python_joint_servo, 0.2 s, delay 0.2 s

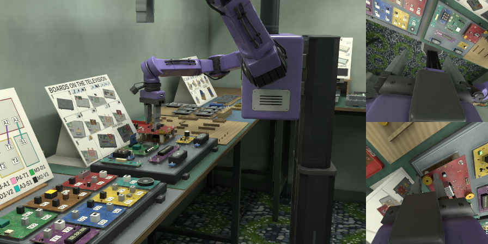R joints 64 59 111 109 -67 -113 -154, 476 -250 894, 0 0 -100, -86 52 0, 33. L joints 153 41 66 93 10 -139 102, 407 196 1287, 0 0 -100, 0 -100 0, 94. Torso joints 749. Base. Camera 133 1513 1275, 12 -97 -21, -99 -13 1
right.servo_j([1.109, 1.023, 1.932, 1.911, -1.163, -1.971, -2.683])
right.gripper.move(0.033)
left.servo_j([2.670, 0.718, 1.148, 1.615, 0.171, -2.432, 1.788])
left.gripper.move(0.094)
torso.move(0.749)
base.move(0.000, 0.000, 0.000)

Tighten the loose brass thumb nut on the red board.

right.servo_j([1.107, 1.023, 1.933, 1.910, -1.163, -1.971, -2.727])
right.gripper.move(0.000)
